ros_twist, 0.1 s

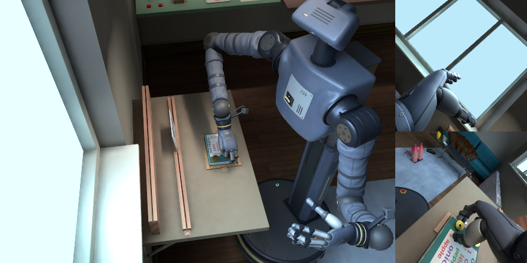R 305 -136 45, 0 0 -100, 17 99 0, 32, tips 15 23 125, 24 70 126, 6 71 126, -10 41 66, -21 40 59. L 392 380 444, 48 -87 13, -83 -50 -26, 96, tips 15 12 123, 21 -106 124, 4 -106 125, -13 -107 122, -28 -104 102. Camera 826 687 1313, -27 -60 -75, -90 43 -2

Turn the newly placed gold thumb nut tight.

right_twist: {linear: {x: 0.000, y: 0.000, z: 0.000}, angular: {x: -0.01, y: -0.01, z: 1.48}}
right_gripper: {position: 0.032}
right_thumb: {thumb_x: 0.000, thumb_y: 0.000, thumb_z: 0.000}
right_index: {index_x: 0.000, index_y: 0.000, index_z: 0.000}
right_middle: {middle_x: 0.000, middle_y: 0.000, middle_z: 0.000}
right_ring: {ring_x: 0.000, ring_y: 0.000, ring_z: 0.000}
right_little: {little_x: 0.000, little_y: 0.000, little_z: 0.000}
left_twist: {linear: {x: 0.000, y: 0.000, z: 0.000}, angular: {x: 0.00, y: 0.00, z: 0.00}}
left_gripper: {position: 0.096}
left_thumb: {thumb_x: 0.000, thumb_y: 0.000, thumb_z: 0.000}
left_index: {index_x: 0.000, index_y: 0.000, index_z: 0.000}
left_middle: {middle_x: 0.000, middle_y: 0.000, middle_z: 0.000}
left_ring: {ring_x: 0.000, ring_y: 0.000, ring_z: 0.000}
left_little: {little_x: 0.000, little_y: 0.000, little_z: 0.000}
